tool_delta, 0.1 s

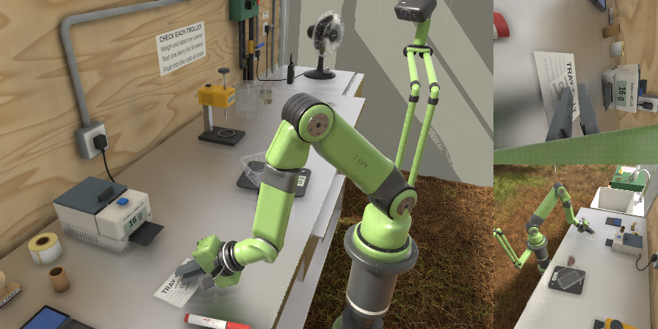R -159 629 581, -82 54 18, -53 -84 11, 12. Camera 647, 0 50 86, 100 1 0

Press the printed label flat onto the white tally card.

R500515490500500500500
